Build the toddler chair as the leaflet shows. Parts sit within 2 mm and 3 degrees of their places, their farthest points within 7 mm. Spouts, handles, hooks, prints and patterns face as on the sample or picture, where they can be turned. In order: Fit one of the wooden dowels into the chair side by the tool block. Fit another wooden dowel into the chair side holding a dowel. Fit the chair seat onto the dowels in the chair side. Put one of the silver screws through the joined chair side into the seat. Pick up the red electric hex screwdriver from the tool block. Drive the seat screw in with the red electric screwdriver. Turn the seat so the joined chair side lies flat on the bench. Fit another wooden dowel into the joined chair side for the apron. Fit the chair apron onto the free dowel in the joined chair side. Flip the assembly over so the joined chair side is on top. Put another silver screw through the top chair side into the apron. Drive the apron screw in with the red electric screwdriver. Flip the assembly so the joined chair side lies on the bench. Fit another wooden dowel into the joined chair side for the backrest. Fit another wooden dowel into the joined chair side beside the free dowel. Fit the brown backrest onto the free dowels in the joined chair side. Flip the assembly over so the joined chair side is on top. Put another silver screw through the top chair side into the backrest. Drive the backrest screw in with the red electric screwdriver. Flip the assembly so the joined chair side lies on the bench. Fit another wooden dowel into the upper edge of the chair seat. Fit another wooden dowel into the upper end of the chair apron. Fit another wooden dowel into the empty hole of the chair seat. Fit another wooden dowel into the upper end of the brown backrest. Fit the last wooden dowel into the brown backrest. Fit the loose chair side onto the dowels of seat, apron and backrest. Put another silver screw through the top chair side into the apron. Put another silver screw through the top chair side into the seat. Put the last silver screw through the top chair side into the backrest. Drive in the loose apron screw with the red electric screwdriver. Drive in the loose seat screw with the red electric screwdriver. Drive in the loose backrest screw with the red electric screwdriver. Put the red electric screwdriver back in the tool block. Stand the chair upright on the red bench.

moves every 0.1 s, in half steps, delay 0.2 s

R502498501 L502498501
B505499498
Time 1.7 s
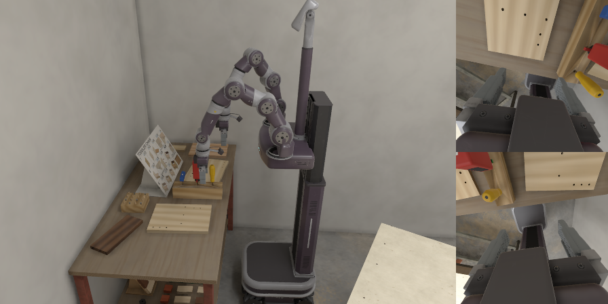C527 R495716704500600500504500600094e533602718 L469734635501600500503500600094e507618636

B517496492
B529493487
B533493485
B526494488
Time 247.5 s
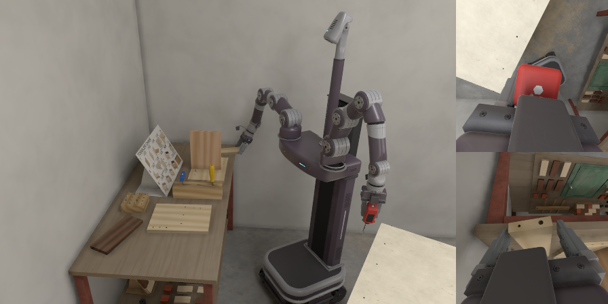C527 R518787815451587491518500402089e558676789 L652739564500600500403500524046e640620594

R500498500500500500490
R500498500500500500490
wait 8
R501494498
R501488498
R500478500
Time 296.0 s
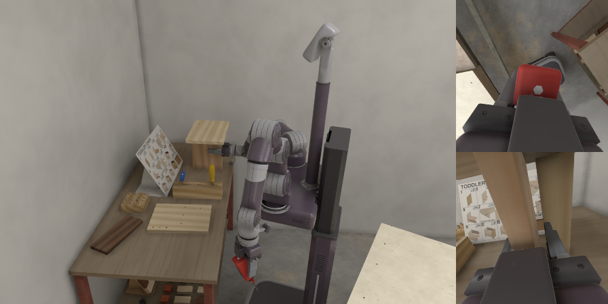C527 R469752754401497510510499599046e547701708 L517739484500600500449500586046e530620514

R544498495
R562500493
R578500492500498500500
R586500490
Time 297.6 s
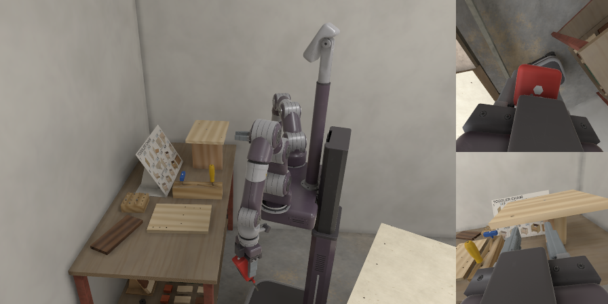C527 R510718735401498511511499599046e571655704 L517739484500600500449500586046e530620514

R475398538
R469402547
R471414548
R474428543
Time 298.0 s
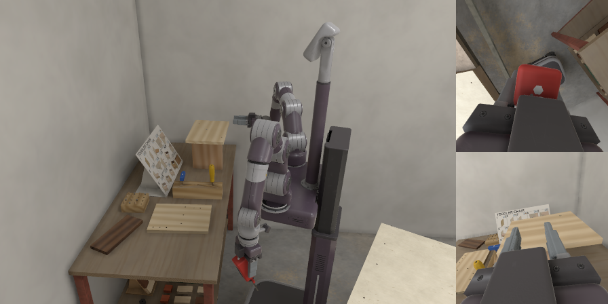C527 R506695740401498510510499599046e570639697 L517739484500600500449500586046e530620514

R481448533
R488468521
R496486509
hold
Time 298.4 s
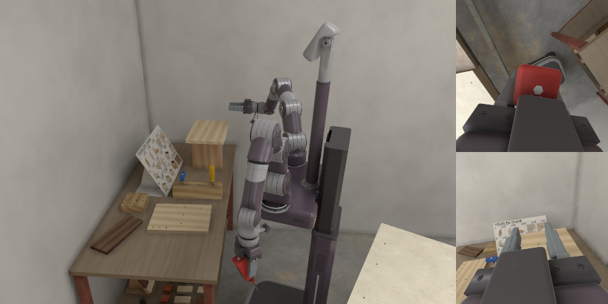C527 R501679749400498509509499600046e568634695 L517739484500600500449500586046e530620514

hold
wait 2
R500500500
hold
hold
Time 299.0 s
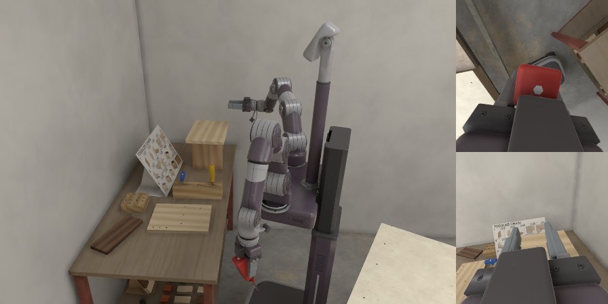C527 R500678750400498510510499600046e568634695 L517739484500600500449500586046e530620514

B500500501
B501496509
B502490523
B504484539
B506480553
B507476562
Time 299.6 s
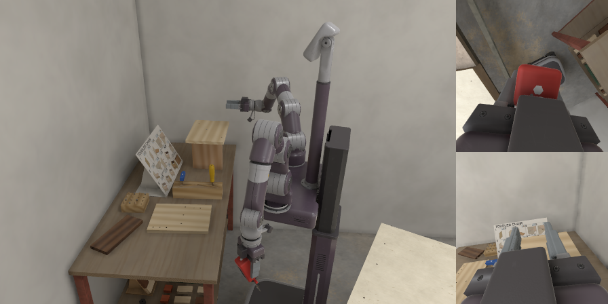C527 R497677749400498508508499600046e565634696 L519739484500600500447500585046e533620515

R499502502 B507474567
B507474567
B506476562
B505479552
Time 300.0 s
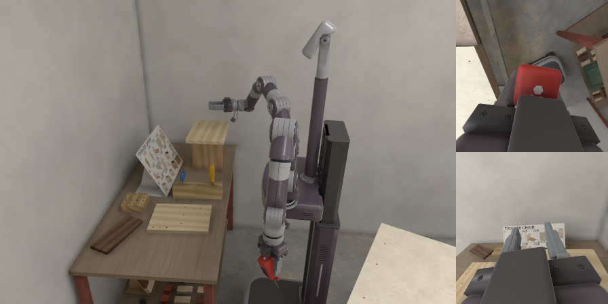C527 R468678743401498488488499599046e546634703 L541739486500600500432500573046e547620518

B504484540
B503490525
B501496511
B499496512
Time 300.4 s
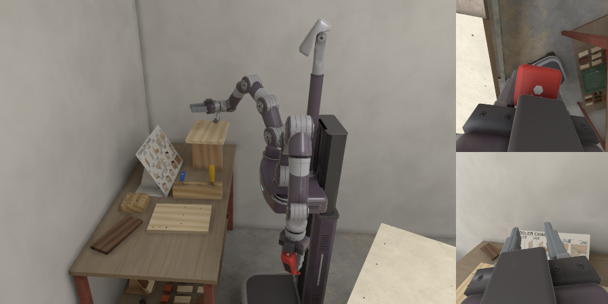C527 R445678733404498472472499596046e529634706 L559738492500600500421500561046e560620524

B498490525
B497483542
B497478555
B497474563
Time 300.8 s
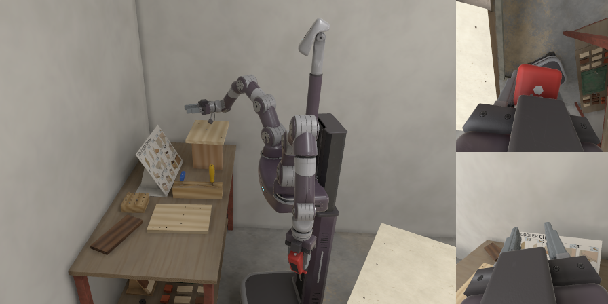C527 R440678729405498468468499595046e523634706 L563739492500600500418500558046e565620526

B497472567
B497473566
B497476560
B497480551
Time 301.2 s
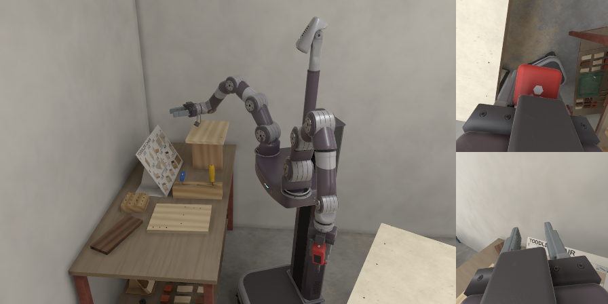C527 R422678714412498453453499588046e507634706 L585739503500600500410500543046e581620537

B498486537
B499492521
hold
hold
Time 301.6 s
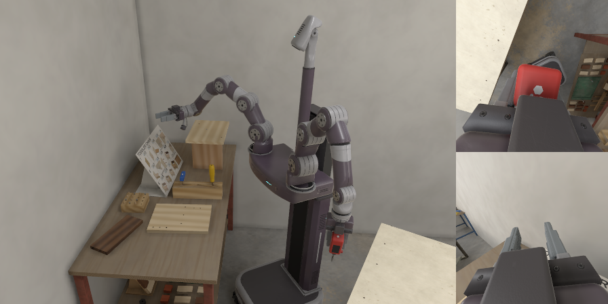C527 R406678696422497437437499578046e494634703 L605738517500600500403500525046e593620548

hold
hold
hold
R495510497501502496500
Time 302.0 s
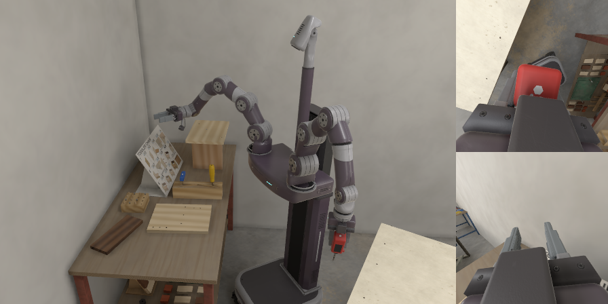C527 R406678694423498436436499577046e493634703 L606739518500600500403500524046e594620549

R492524487503506492500
R483544475506510484500
R476562465507514478500
R469578456509518472500
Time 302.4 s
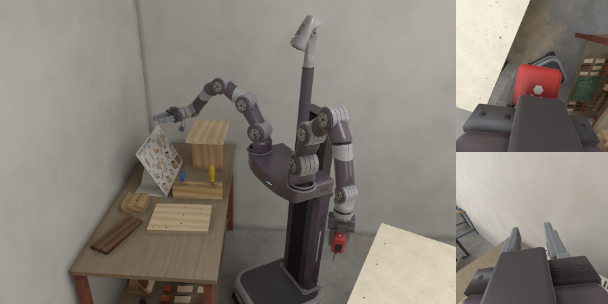C527 R405681693422500438438500578046e492634702 L606739518500600500403500524046e594620549

R467590452510522466500
R467594449512524464500
R467596449512524464475
R467596449512522464500
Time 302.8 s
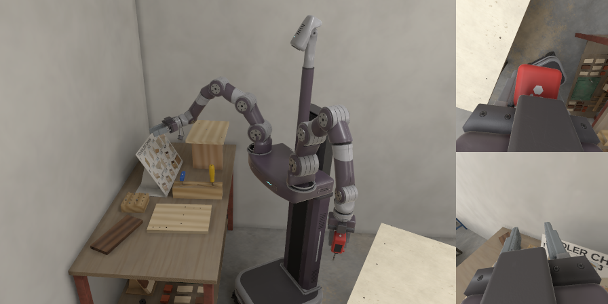C527 R398697683417521449449507586046e488635695 L606739518500600500403500524046e594620549

R468596447512522464500
R469596448512524464500
R471596450512524467500
R472594448512522467500
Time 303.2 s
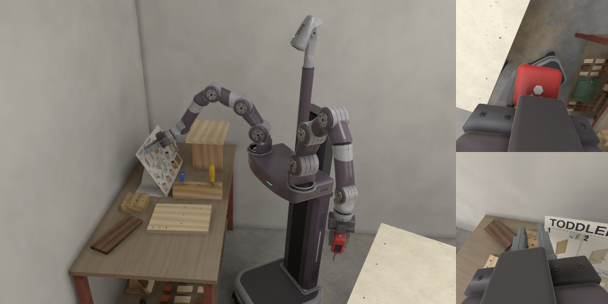C527 R391716673418543463464510593021e481639683 L606739518500600500403500524046e594620549

R474588449510522466500
R483562465507516476500
R489536481504510486500
R493522488504508491500
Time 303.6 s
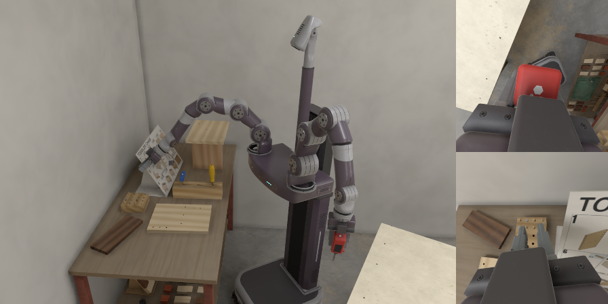C527 R384737662427566481482508598021e472650671 L606739518500600500403500524046e594620549

R495520489503506492500
R493522488503506492500
R491524489503506492500
R489522491503506492500
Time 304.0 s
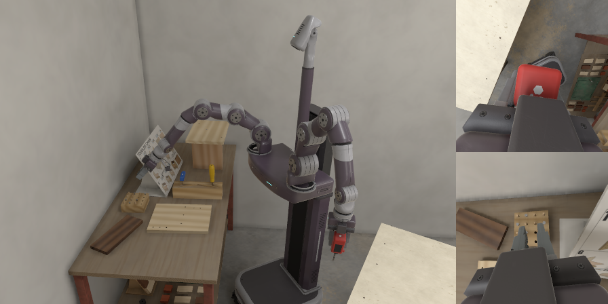C527 R382746657434574489491506599021e468655666 L606739518500600500403500524046e594620549

R491532482503508488500
R487548472504510479500
R487552470506510477500
R491538474503508485500
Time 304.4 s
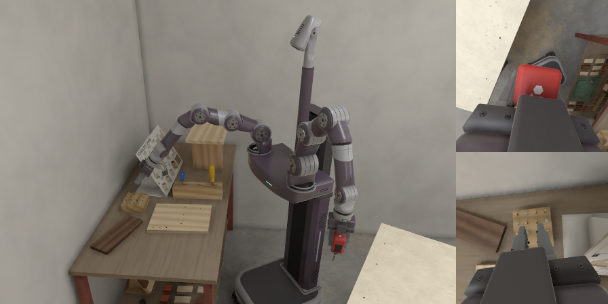C527 R379753653439579496498503600021e465660662 L606739518500600500403500524046e594620549

R493520488502506494500
R499506497501504498500
hold
hold
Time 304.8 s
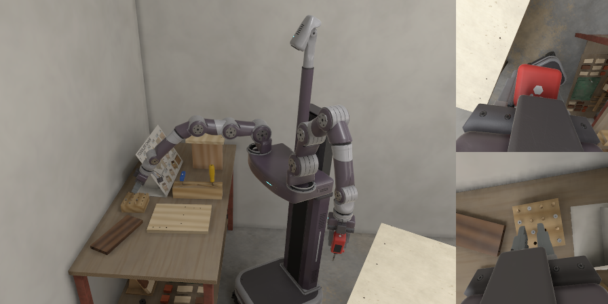C527 R377762648450587502504500600021e462673657 L606739518500600500403500524046e594620549

hold
hold
hold
R501498503
R499498504
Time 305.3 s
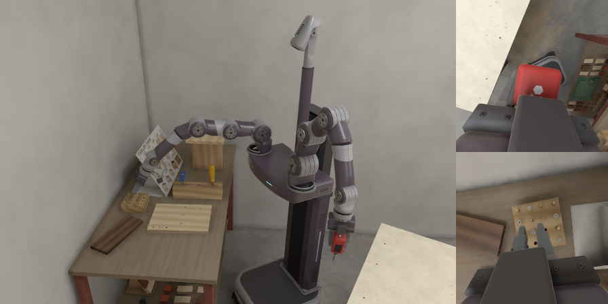C527 R377762648450586503505500600021e462673657 L606739518500600500403500524046e594620549

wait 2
R502498501
hold
R502502501
R502510501
R500522500
